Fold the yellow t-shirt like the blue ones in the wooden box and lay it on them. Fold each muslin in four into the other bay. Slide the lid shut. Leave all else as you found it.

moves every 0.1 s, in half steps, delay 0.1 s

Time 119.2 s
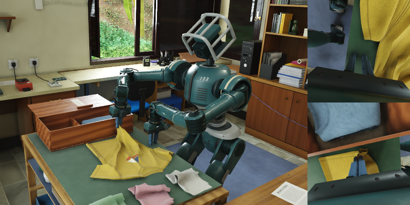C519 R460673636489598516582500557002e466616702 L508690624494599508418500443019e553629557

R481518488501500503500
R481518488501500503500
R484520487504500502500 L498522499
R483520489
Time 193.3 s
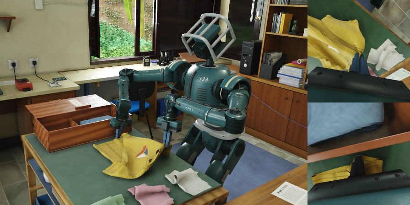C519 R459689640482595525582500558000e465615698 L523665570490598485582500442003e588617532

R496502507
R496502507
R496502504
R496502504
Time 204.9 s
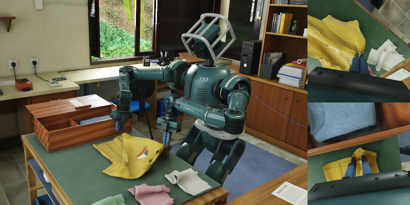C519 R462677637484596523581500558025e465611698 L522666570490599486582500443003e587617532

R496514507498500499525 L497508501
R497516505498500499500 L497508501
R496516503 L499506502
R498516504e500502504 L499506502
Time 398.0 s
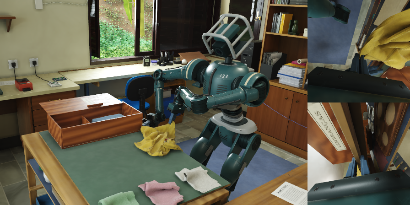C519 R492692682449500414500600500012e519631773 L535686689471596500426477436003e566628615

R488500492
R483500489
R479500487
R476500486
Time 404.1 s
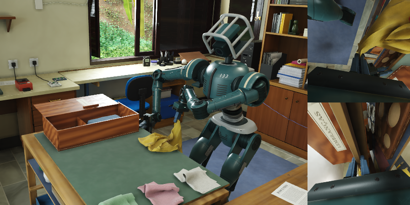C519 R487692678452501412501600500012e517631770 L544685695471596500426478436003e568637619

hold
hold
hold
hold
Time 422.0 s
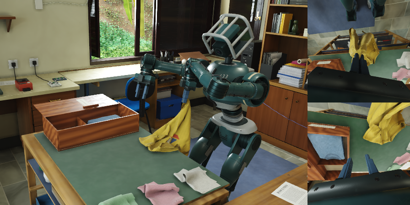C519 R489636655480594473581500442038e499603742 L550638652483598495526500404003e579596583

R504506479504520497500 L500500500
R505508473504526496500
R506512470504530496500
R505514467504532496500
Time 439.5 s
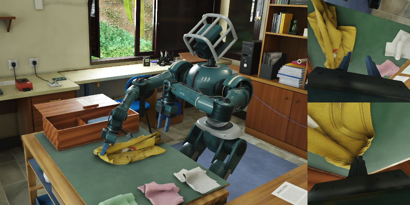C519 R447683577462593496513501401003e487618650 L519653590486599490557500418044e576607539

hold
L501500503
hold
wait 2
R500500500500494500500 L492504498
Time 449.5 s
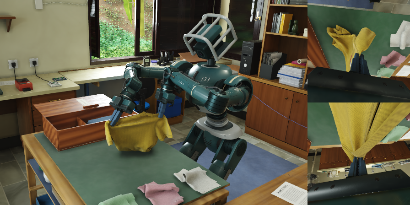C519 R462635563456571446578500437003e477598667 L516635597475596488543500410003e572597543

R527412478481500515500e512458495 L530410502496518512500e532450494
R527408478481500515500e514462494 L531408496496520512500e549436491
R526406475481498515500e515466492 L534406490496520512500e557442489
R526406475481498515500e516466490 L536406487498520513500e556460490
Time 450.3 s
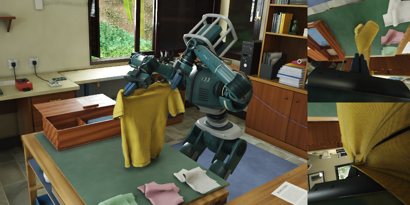C519 R476596552448547428581500442003e485582663 L529596590453588491518500402004e593582539

R522408453485496512500e538474465 L537406463498522513500e568480494
R523412449485496512500e541476463 L540408457501522512500e564488494
R526430444486496511500e544484457 L542424452502518510500
R528448440487496509500e547490456 L544444448502514510500
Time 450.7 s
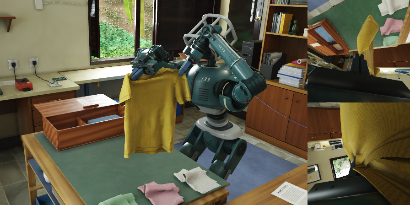C519 R484578542449536422584500446003e493576655 L536578580444583497505500400004e606579537

R531474435489496508500 L548468441500510509500
R532494431489496508500 L552488437499506506500
R534508428492496507500 L552502437501504503500
R532512433493498505500 L549506439501502503500
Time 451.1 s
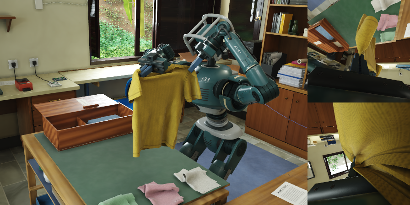C519 R493575530452529418586500449003e501577647 L545575568440580499502499400004e615584535

R523512445496498504500 L541508449
R514512460496500503500 L533506465
R500510478 L520504483
R489506490
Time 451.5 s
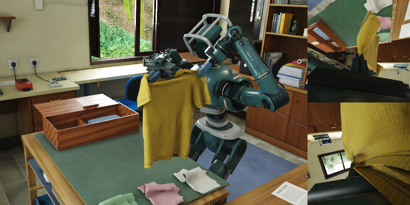C519 R500577519454527416588500452003e513581637 L552577558439579498502499400004e626592534

hold
L503496504502504501500
hold
hold
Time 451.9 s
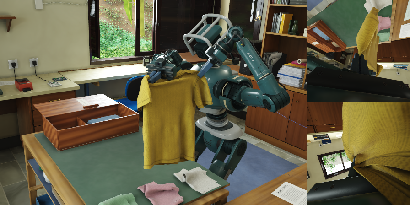C519 R500577519454527416588500452003e513581637 L552577558439579499502500400004e626592534

hold
hold
hold
hold
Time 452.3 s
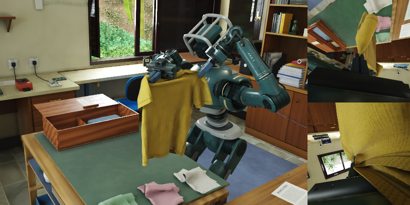C519 R500577519454527416588500452003e513581637 L552577558439579499502500400004e626592534

hold
hold
hold
hold
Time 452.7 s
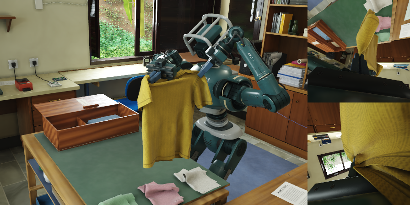C519 R500577519454527416588500452003e513581637 L552577558439579499502500400004e626592534

hold
hold
hold
hold
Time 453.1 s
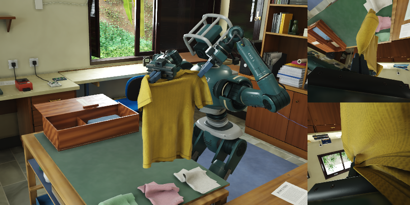C519 R500577519454527416588500452003e513581637 L552577558439579499502500400004e626592534

hold
hold
hold
hold
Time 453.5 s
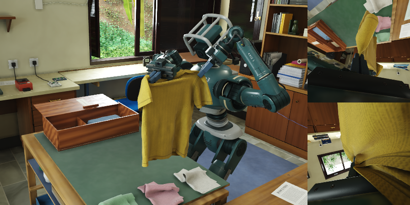C519 R500577519454527416588500452003e513581637 L552577558439579499502500400004e626592534

hold
hold
hold
hold
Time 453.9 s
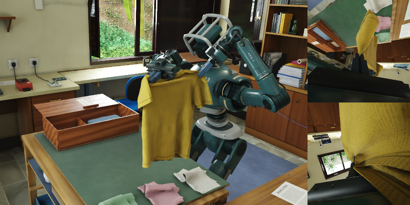C519 R500577519454527416588500452003e513581637 L552577558439579499502500400004e627592534

hold
hold
hold
hold
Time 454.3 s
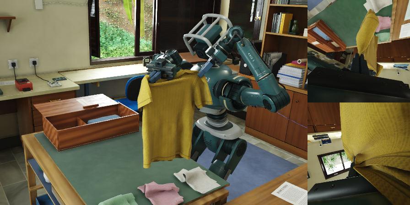C519 R500577519454527416588500452003e513581637 L552577558439579499502500400004e627592534

hold
hold
hold
hold
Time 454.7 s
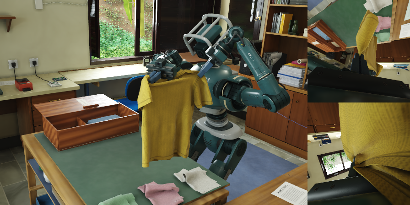C519 R500577519454527416588500452003e513581637 L552577558439579499502500400004e627592534

hold
R487502498 L499498502
R490502502 L495498497
R494502504 L493498496
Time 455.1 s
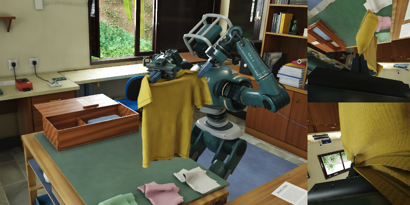C519 R501577519453527416588500452003e513581637 L551577557439579499501500400004e626592534

R494502504 L491498495
R496502503 L492498494
R496502503 L492498494
R496502503
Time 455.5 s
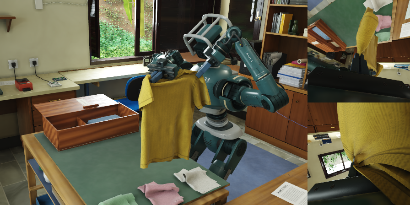C519 R501577520453526416587500451003e512581638 L550577556439579499501500400003e625592534

L496498498
R494502499 L498498499
hold
hold
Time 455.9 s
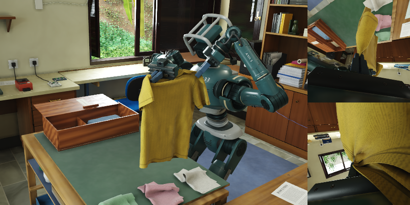C519 R501577521453526416587500451003e512580638 L549577556439579499501500400003e625592534

hold
hold
hold
hold
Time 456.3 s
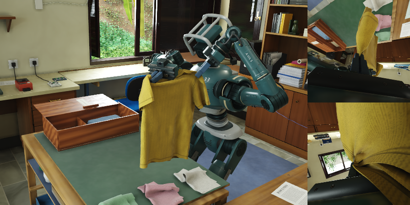C519 R501577521453526416587500451003e512580638 L549577556439579499501500400003e625592534

hold
hold
hold
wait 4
R491514504503502499500e496496504 L498510504501500498500
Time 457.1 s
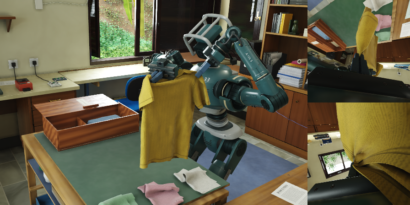C519 R502577521453526416587500451003e512580638 L549577556439579499501500400003e625592534

R488528510506504496500 L494524508500500496500
R483542516510506494500 L489540512501498494500
R478554520513506493500 L487550518502496492500e505508498
R473560527515506492500 L481556524501496489500
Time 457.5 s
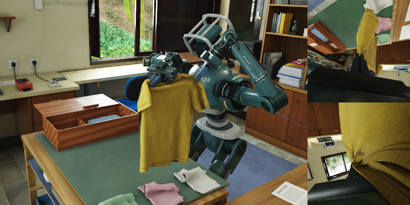C519 R499585524451533419586500448003e508581640 L548585558442582498503500400003e625594533

R469562534516508490500 L478556529502494487500
R465560538517508488500 L473556536503492486500
R464558540516508490500 L470554541503490486500
R463556542516506490500 L469550545501490485500
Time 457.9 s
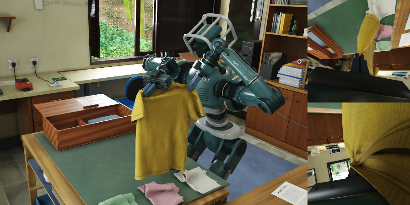C519 R494597532450545426583500445003e501584644 L542597566451587495509500400003e619593533

R463554542514506489500e464510527 L468550546504488484500
R462554544514506489500e467508526 L468550546503488486500
R462554544514508489500 L469552545503488486500
R463554542516508490500 L469552545505488487500
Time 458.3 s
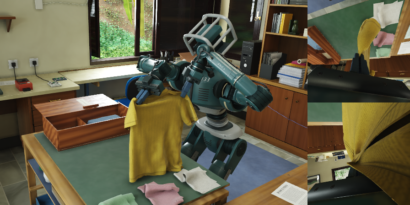C519 R487607541452556433581500441003e493586649 L536607575461592492518499402003e606591533

R463554542516508490500 L469552545504488488500e444490510
R464556545515508488500 L470550546504488488500
R463554546515508488500 L469550547504488488500
R462554544515508488500 L468552546505488489500
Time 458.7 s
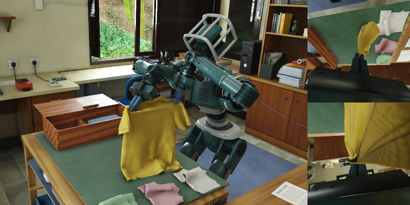C519 R481617549453566441578500438003e489588653 L531617584469595491526499403003e597590535

R463554542515510488500 L469552545505488491500
R465554543515510488500 L470550546505488491500
R464554545515508488500e480516521 L469550547505488489500
R462554544515508488500e481514524 L468552546505490489500
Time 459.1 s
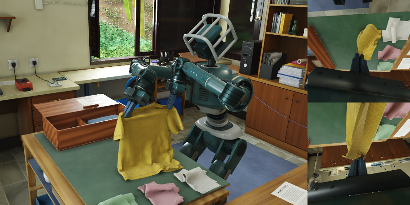C519 R474629560457577453574500433003e483593659 L524629595477597491535500406003e580591540

R463556542513508487500 L469554545505490491500
R465558543513508488500 L470554546505490491500
R468556542513508488500 L471556544505492491500
R466558541513508487500 L471556544506492492500
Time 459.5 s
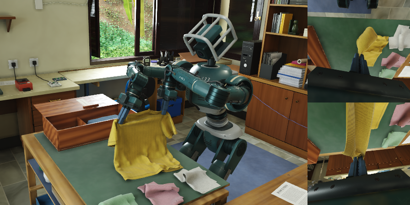C519 R468639568462584461571500430003e480597662 L518638603483598492541499409003e571594545

R466558541513508487500 L471556544505492494500
R466558541513508488500 L471558544504492493500
R466558541513508488500 L471558544504492493500
R466558541511508488500 L471558544505492494500
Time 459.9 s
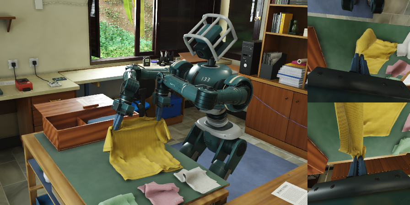C519 R462651576468590472568500426003e477602666 L512650612489599493546499411003e561599551

R466558541511508488500e491522518 L472558542505492494500e462528535
R465558543511508488500e492518516 L471556544505492494500e462528539
R467558544510508489500 L471556544505492494500e463532542
R465556543510506489500 L470556546505494494500e466534541
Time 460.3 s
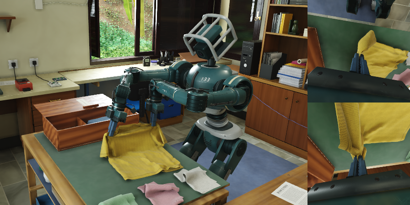C519 R455664586477596482563500422003e474608671 L505663621494600496552499414003e551607561

R465556543510506489500 L470556546504494496500e467530544
R464556545507506490500 L472556546504494496500
R464554545507506490500 L471552548504494496500
R466546541506506492500 L470546546504496496500
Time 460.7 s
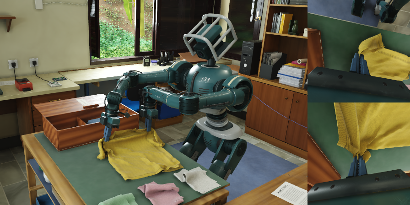C519 R448675595484598488560500420003e473614674 L499674631498600498555500417003e544613571

R469544538505506494500 L475544541503496495500
R476534530504504496500 L482536531
R482524522502502496500 L487526525503498499500
R487512512501502498500 L493514514
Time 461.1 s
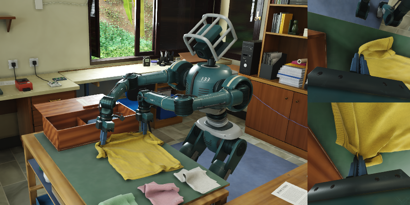C519 R444682601488599492558500419003e472617677 L495681637500600499557499418003e541618579

R493506505
hold
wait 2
R496508503501500498500 L498508504
R496514507504500497500 L496514504
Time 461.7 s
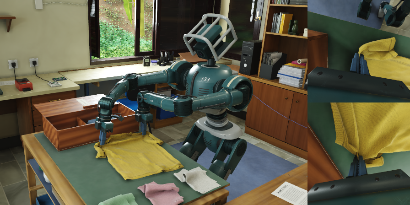C519 R443682602489599493558500418003e472618677 L494682638500600500557500418003e541619579

R498518508504502496500 L494518504
R498518508503502495500 L494518504
R496516507503500495500 L493518505
R496514507504500496500 L493516505
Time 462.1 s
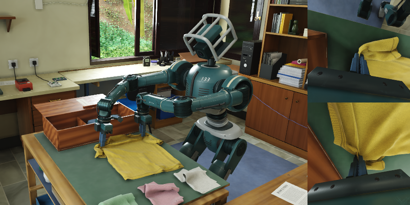C519 R443685603492600495557500418003e473619676 L493685638500600500557500418003e540620580

R500510504 L496510503
R502506501501500498500
R499502502
hold
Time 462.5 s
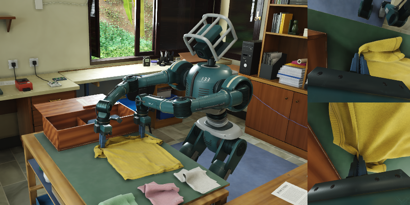C519 R443687604495600497557501418003e473620675 L492687639500600500557500418003e540621581

hold
hold
R498500499500500500525 L500502500500500500525
hold
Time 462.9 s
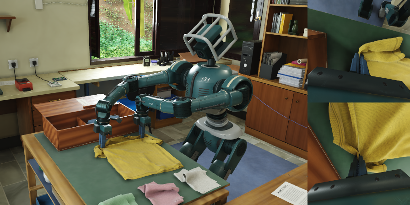C519 R443687604495600497558500418003e473620675 L492687639500600500557500418004e540621581

hold
hold
hold
hold
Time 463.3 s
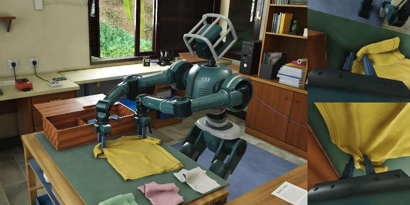C519 R443687604495600497558500418028e473620675 L492687639500600500557500418028e540621581

hold
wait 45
R500484500499500502500 L499484502
R500466500498500504500 L500464504500498500500
R502446501496500504500 L500446504
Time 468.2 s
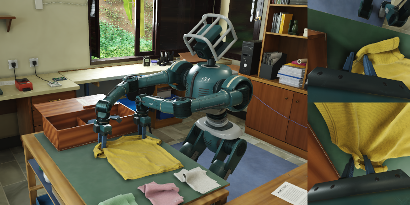C519 R443685604494600497558501418028e473619676 L492685639500600500557500418028e540620581

R502436501495500506500 L501436503e496460498
R503428499496500507500e493460519 L504428493
R506426496497496505506e494458512 L509424482499500502506
R513428491496492503500 L517426466498500504500
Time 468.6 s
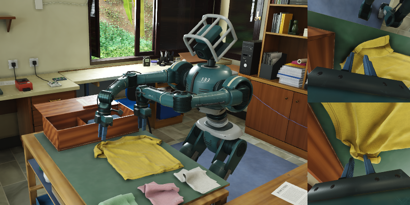C519 R443673604490599494558501418028e471613679 L493673639500600500558500418028e540613580

R519434489496490503509 L526430453496500504509
R522438484497488505500 L532434440496500504500
R524440483498486504504 L537438431496500504504
R527442482497486501500 L541444424496500504500
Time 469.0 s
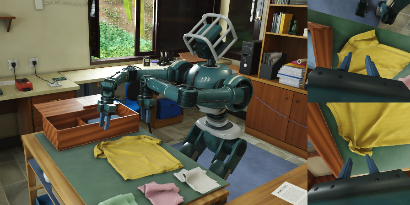C519 R447658602487599490563500423040e471606680 L498657629496600498558500418040e545604570

R527446482497486501500e505470494 L541448424
R526450484499490502500 L541456429496500503500
R525452486500492500500 L540462430
R524454488500494500500 L538466429498500504500
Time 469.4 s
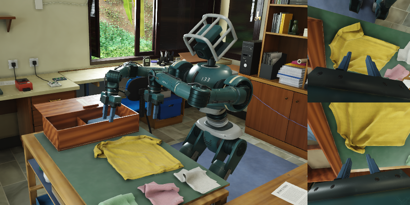C519 R453645598487598488571500429044e472599678 L508645611492600495558500418044e559598553

R523456489500494500500 L538468429
R528458489500494500500 L541470429497498501500
R528458489500494500500 L541472427497500501500
R528462489500494500500 L543476423497500501500e573492458
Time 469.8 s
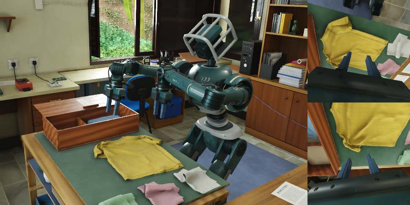C519 R458635596488598487574500433044e474595676 L516638596490599493558500419044e572597543

R528464489 L543478423497500501500e575494462
R529470492500498500500 L541484427e573500467
R526476493501498498500 L538488434499500502500
R519482494 L531492448
